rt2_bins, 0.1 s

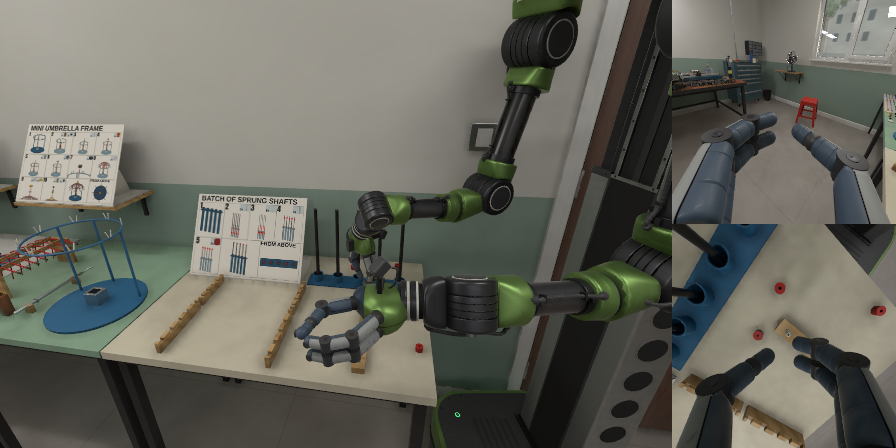R 495 -128 846, -10 0 -100, -57 82 6, 19, tips 0 -19 145, 12 18 146, -12 18 146. L 603 332 1045, 87 49 -8, 49 -87 -3, 16, tips 0 17 146, 12 -16 147, -12 -16 146. Base. Camera 562 679 1364, 1 -92 -40, -100 -1 -2

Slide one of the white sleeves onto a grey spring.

0 128 130 120 128 125 140 216 128 128 128 128 128 128 128 128 128 128 128 128 128 128 128 222 128 128 128 128 128 128 128 128 128 128 128 128
